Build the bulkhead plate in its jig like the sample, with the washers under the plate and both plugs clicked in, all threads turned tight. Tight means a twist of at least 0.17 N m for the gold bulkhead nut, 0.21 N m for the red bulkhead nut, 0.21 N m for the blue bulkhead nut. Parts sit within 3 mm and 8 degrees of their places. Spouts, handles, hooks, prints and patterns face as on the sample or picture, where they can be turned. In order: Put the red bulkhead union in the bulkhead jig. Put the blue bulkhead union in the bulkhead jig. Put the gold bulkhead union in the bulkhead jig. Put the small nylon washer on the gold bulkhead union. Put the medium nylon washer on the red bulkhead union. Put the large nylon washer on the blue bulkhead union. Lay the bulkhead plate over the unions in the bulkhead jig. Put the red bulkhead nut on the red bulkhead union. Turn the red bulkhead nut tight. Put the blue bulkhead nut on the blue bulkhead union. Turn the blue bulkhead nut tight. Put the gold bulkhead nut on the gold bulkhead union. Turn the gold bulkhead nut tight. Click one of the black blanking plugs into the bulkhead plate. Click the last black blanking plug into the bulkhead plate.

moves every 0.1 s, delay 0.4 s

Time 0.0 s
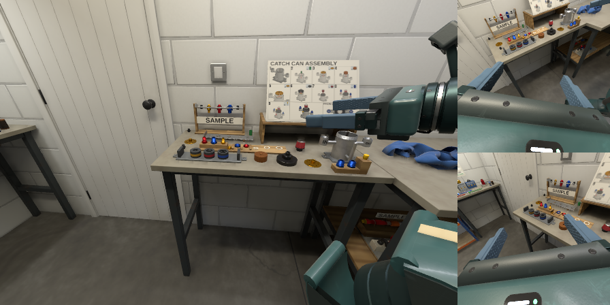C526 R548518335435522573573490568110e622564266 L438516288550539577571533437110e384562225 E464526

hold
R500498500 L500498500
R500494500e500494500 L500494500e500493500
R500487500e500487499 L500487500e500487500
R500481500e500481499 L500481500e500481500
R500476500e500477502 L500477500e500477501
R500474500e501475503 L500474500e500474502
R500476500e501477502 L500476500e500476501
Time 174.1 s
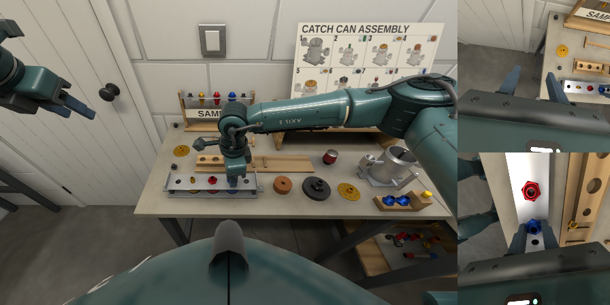C545 R505606325500600500493500600028e578535313 L417554335504587550600501491050e371539256 E500546

R501500500500556499500
R501500500500556500500
R501500499500556500500
R501500499500556500500
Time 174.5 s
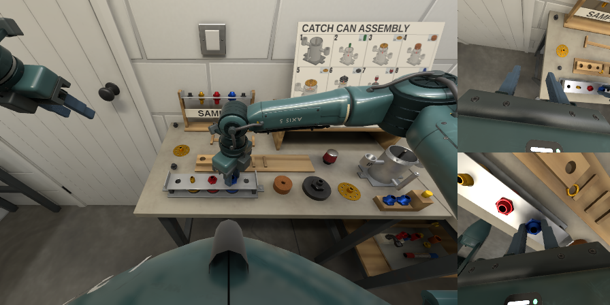C545 R505605325499600500569501572028e578534313 L417554335504587550600501491050e371539256 E500546

R501500499500556499500e499495500
R501500499499556499500
R501500499499556500500
R501500499500554500500
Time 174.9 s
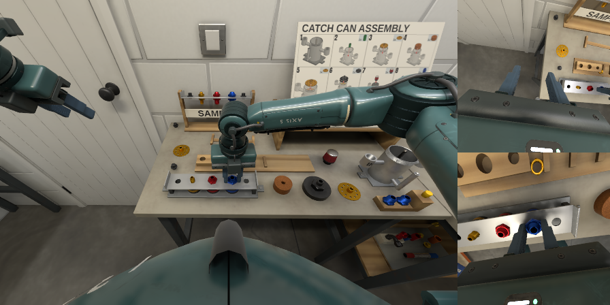C545 R505606325499600500600501497028e578535313 L417554335504587550600501491050e371539256 E500546

R500500500500548499500
R500500500499535499500
R500500500500517500500
R500500500500504500500
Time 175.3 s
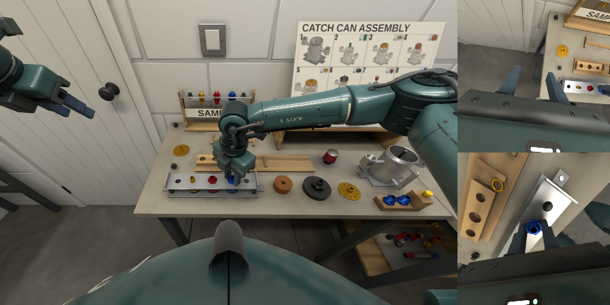C545 R505605325499600500566501424028e578534313 L417554335504587550600501491050e371539256 E500546

hold
hold
R500500500500500500513
hold
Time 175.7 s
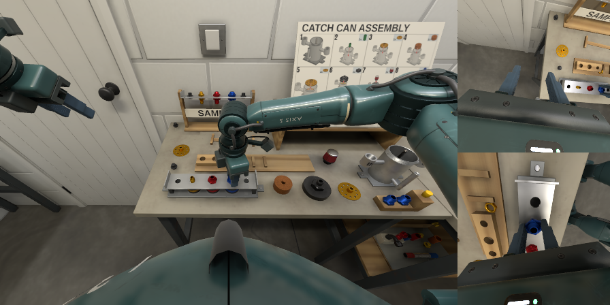C545 R505605325500600500529500404028e577534313 L417554335504587550600501491050e371539256 E500546

hold
hold
R500500500500490500500
R500500500500473500500
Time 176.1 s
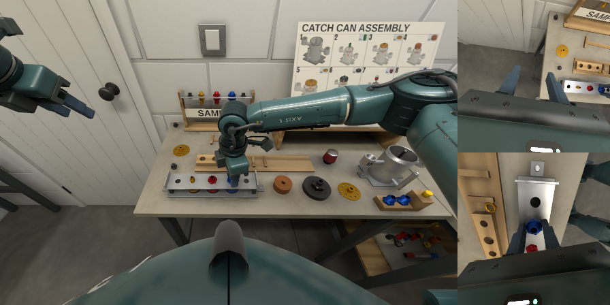C545 R505605325500600500530500405035e577534313 L417554335504587550600501491050e371539256 E500546

R500500500500459500500
R500500500500450500500
R500500500500445500500
R500500500500444500500e500498500
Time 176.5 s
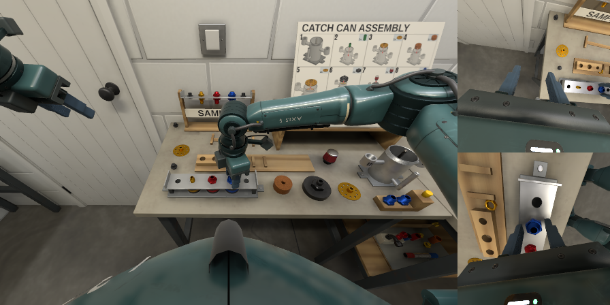C545 R505605325500600500540500409041e577534313 L417554335504587550600501491050e371539256 E500546

R500500500500444500500
R500500500500444500500
R500500500500444500500
R500500500500444500500
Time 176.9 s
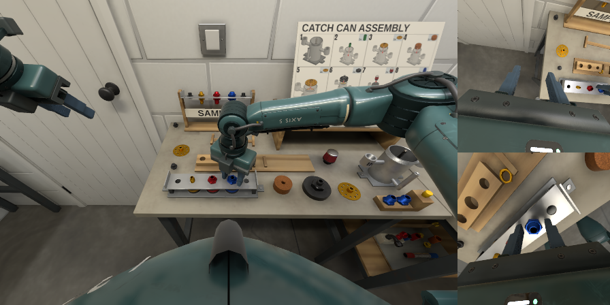C545 R505605325500600500592500461041e578535313 L417554335504587550600501491050e371539256 E500546

R500500500500444500500
R500500500500444500500
R500500500500444500500
R500500500500444500500e499497500
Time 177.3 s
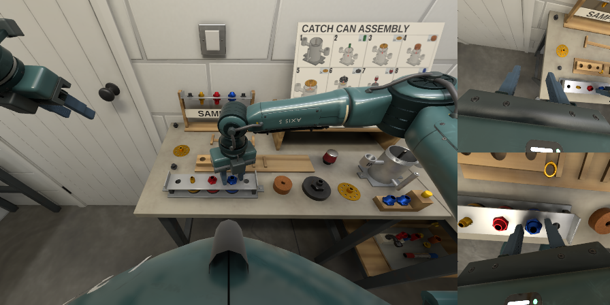C545 R505606325500600500591500542041e577535313 L417554335504587550600501491050e371539256 E500546

R500500500499444500500
R500500500499445500500
R500500500500443500500
R500500500500444501500
